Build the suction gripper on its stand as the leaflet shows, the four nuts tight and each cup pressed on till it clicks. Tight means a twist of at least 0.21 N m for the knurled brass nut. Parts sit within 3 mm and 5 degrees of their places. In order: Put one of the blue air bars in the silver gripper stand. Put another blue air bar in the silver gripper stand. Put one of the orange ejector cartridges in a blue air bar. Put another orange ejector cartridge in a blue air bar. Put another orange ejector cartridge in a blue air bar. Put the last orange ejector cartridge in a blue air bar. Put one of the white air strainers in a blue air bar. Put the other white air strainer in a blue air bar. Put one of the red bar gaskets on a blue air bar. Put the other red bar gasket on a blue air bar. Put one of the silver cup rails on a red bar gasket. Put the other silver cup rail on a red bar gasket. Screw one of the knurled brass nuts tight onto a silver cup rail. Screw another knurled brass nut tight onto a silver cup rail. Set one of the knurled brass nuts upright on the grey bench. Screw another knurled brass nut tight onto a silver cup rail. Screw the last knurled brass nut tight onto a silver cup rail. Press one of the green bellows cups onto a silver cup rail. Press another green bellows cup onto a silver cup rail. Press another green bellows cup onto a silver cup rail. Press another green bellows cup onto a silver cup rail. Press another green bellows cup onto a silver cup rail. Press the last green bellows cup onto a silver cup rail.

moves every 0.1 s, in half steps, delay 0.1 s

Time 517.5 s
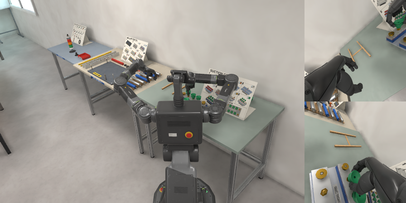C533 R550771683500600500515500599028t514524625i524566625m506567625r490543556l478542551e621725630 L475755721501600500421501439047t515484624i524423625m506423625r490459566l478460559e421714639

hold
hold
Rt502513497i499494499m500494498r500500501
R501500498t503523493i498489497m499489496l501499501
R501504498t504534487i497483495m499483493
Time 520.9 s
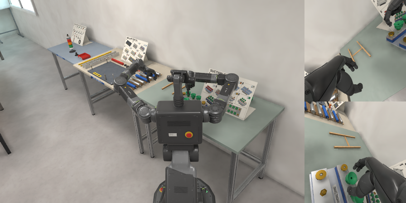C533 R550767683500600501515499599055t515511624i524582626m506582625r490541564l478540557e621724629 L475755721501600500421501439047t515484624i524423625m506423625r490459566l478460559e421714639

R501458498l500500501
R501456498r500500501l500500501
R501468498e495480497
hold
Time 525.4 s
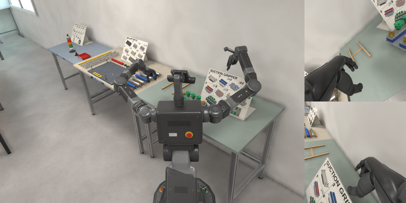C533 R635727695467594508524500597035t515512624i515582625m506544574r490540566l479539560e648723601 L476755721501600500421500439047t515484624i524423625m506423625r490459566l478460559e421714639

R626520441505504511500e524520455
R623524440503504512500e518516463
R616540442503504512500
R605560448503504512500
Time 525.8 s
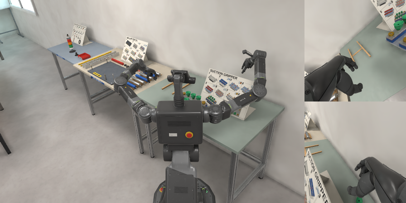C533 R662732684459591512527499596036t515512624i515582625m506544574r490540566l479539560e653728591 L476755721501600500421500439047t515484624i524423625m506423625r490459566l478460559e421714639

R573592462502504510500
R542616478504504509500
R518634490504504509500
R505632495504502509500
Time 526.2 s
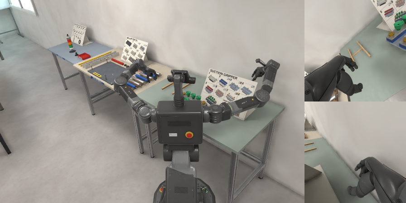C533 R678751677452587515530500595036t515512624i515582625m506544574r490540566l479539560e656736584 L476755721501600500421500439047t515484624i524423625m506423625r490459566l478460559e421714639

R497620497502502508500e504536474
R497606497501502506500e503526485
R498582499501502504500e501518496
R500564498
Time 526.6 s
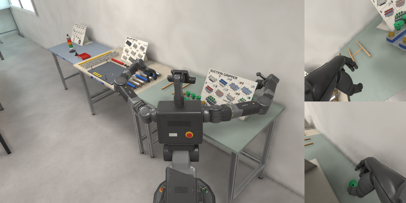C533 R679776676448583517531500595036t515512624i515582625m506544574r490540566l479539560e657744578 L476755721501600500421500439047t515484624i524423625m506423625r490459566l478460559e421714639

R498536499
R498520499
R498508499
R498504499
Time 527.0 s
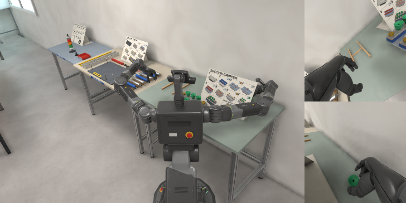C533 R679786676447583518532500595036t515512624i515582625m506544574r490540566l479539560e657746578 L476755721501600500421500439047t515484624i524423625m506423625r490459566l478460559e421714639

hold
hold
hold
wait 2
R494496499
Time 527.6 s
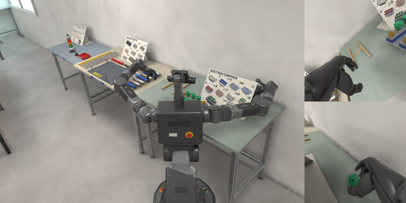C533 R679787676447583518532500595036t515512624i515582625m506544574r490540566l479539560e657746578 L476755721501600500421500439047t515484624i524423625m506423625r490459566l478460559e421714639

hold
hold
hold
R500498498
R500502498
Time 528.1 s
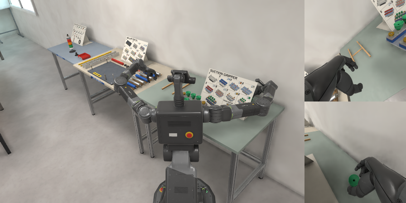C533 R678787677447583518532500595036t515512624i515582625m506544574r490540566l479539560e657746578 L476755721501600500421500439047t515484624i524423625m506423625r490459566l478460559e421714639

R500514498
R500526498
R498530499
R498528499
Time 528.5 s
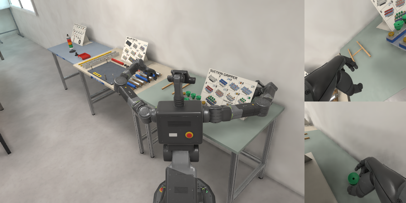C533 R679791676447583518532500595036t515512624i515582625m506544574r490540566l479539560e657747578 L476755721501600500421500439047t515484624i524423625m506423625r490459566l478460559e421714639

R498520499
R498512499
hold
hold
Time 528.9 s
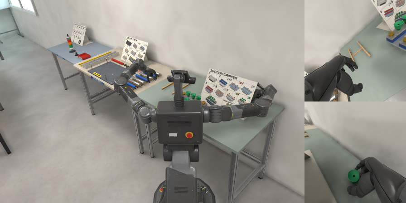C533 R678796677447583518532500595036t515512624i515582625m506544574r490540566l479539560e657749579 L476755721501600500421500439047t515484624i524423625m506423625r490459566l478460559e421714639

hold
Rt500505500i500495500
hold
Rt500505500i500495500
Rt500504500i500495500
Rt500504500i500495500
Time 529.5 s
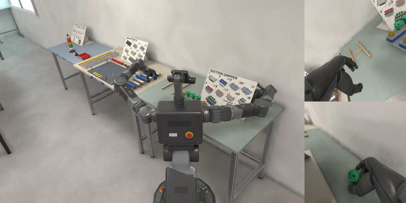C533 R678796677447583518532500595029t515516624i515577625m506544574r490540566l479539560e657749579 L476755721501600500421500439047t515484624i524423625m506423625r490459566l478460559e421714639

Rt500504500i500495500
Rt500504500i500495500
Rt500504500i500495500
Rt500504500i500495500
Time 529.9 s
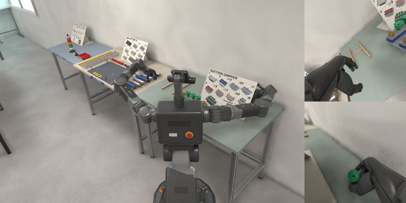C533 R678796677447583518532500595022t515521624i515572625m506544574r490540566l479539560e657749579 L476755721501600500421500439047t515484624i524423625m506423625r490459566l478460559e421714639

Rt500504500i500498500
R498492499t500503499i500496499r500500499l500500499
R496468499t500507498i501492498m500500497r500500497l500500497
R491436498t500508498i501491498l501500497
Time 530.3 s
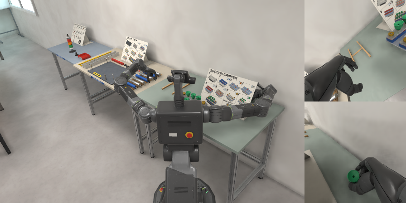C533 R678795676447583518532500595019t515523625i515570626m506544574r490540566l479539560e657749579 L476755721501600500421500439047t515484624i524423625m506423625r490459566l478460559e421714639

R483408498502500500500i501491498m500500497r500500497
R477392497m500500497r500500497l501501497
R475384498t501508499m500500497
R475384500m500500497r500500497
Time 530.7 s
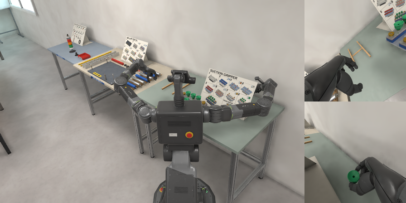C533 R676779676447583518532499595017t515524624i515568625m506544571r490540562l479539557e658745576 L476755721501600500421500439047t515484624i524423625m506423625r490459566l478460559e421714639

R475386500m500500497r500500497l500500498
R473386498e499466513
R471386499m500500497r500501497l500500498e496466517
R468386497
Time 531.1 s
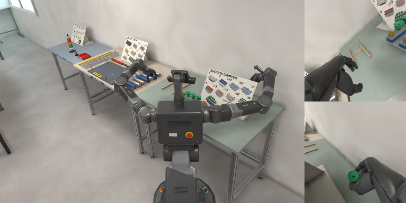C533 R671756676447583518532499595016t515525624i515567625m506544567r491540559l479540554e658739577 L476755721501600500421500439047t515484624i524423625m506423625r490459566l478460559e421714639

R459392493500496500500m500500497l500501498
R452394487500494500500t500508498i501492498m500501498r499501499
R435406478500490500500
R423418469500486500500
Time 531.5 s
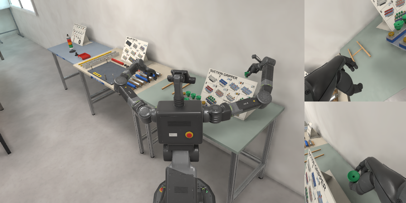C533 R664734675447583517530499595016t516525624i515567625m506544564r490541557l479541552e657733581 L476755721501600500421500439047t515484624i524423625m506423625r490459566l478460559e421714639

R411438462500482500500i501492499m500500499r500501499l500501499
R405454457500482502500
R400480452500480502500
R402502449500480500500e510510463
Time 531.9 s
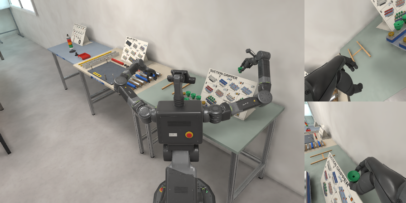C533 R646720668445583512520499598015t515526624i515567625m506545563r490542556l478542551e657731579 L476755721501600500421500439047t515484624i524423625m506423625r490459566l478460559e421714639

R410532450498478500500e509516453
R419556452499478502500e509518442
R434580458499478502500
R446590462500478502500
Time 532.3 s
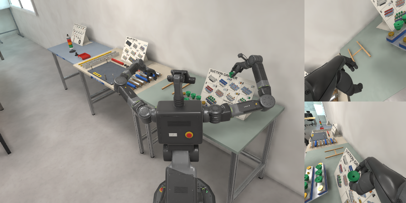C533 R628726658445583503505500600015t515526624i515567625m506545562r490542556l478542551e659734570 L476755721501600500421500439047t515484624i524423625m506423625r490459566l478460559e421714639

R452598462500476502500
R454600464500476502500
R457600465500478500500
R457600467500480500500
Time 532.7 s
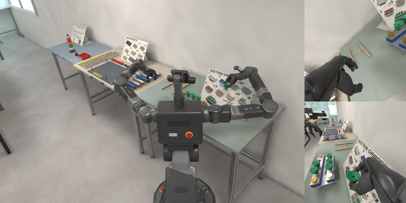C533 R617746650444583494489499599015t515526624i515566625m506545562r490542556l478542551e659737558 L476755721501600500421500439047t515484624i524423625m506423625r490459566l478460559e421714639

R457600465500480500500
R457598465500482500500
R459596465500482500500
R459596465500484500500
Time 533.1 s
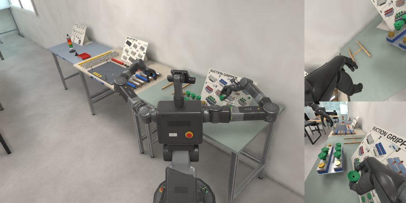C533 R609767643446583486475500597015t515526624i515566625m506545562r490542556l478542551e658737551 L476755721501600500421500439047t515484624i524423625m506423625r490459566l478460559e421714639

R462592468500486500500
R467584473500490500500
R477566481500494500500
R487548487
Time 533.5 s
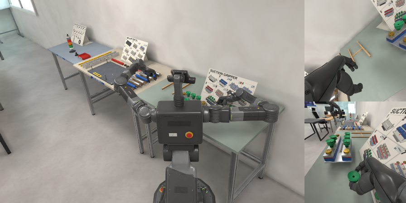C533 R601787637447583481465500594015t515526624i515566625m506545562r490542556l478542551e658738550 L476755721501600500421500439047t515484624i524423625m506423625r490459566l478460559e421714639

R492526494
R497510497
hold
hold
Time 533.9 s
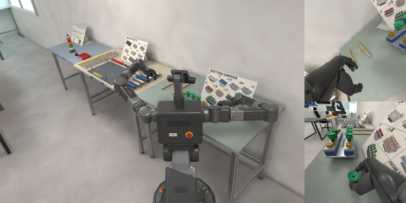C533 R599794635448583480464500593015t515526624i515566625m506545562r490542556l478542551e658738551 L476755721501600500421500439047t515484624i524423625m506423625r490459566l478460559e421714639

hold
hold
hold
R500498500
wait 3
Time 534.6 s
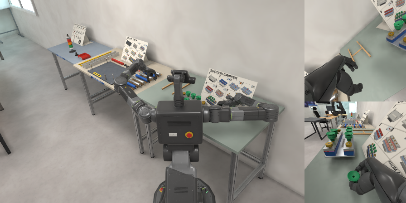C533 R600794635448583480464500593015t515526624i515566625m506545562r490542556l478542551e658738551 L476755721501600500421500439047t515484624i524423625m506423625r490459566l478460559e421714639

R500500498
R499502496500498500500
R499506496
R498508499
R498510499
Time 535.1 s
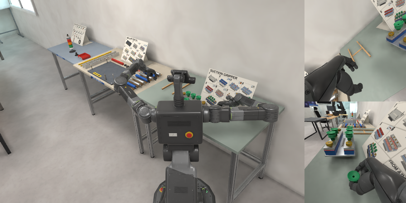C533 R600795635448583480463500593015t515526624i515566625m506545562r490542556l478542551e658738551 L476755721501600500421500439047t515484624i524423625m506423625r490459566l478460559e421714639

R498508499
hold
R500498498
hold
hold
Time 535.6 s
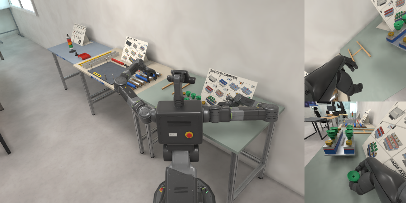C533 R600796635448583480463500593015t516526624i515566625m506545562r490542556l478542551e658738551 L476755721501600500421500439047t515484624i524423625m506423625r490459566l478460559e421714639

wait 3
Rt500504500i500496499
Rt500501500i500499500
Rt500499500i500501500
Rt500499500i500502500
Rt500498500i500502500
Rt500497500i500502500
Rt500492500i500509500m500499503r500499502l500499502
Rt500488500i500513500m500499506r500499504l500499503
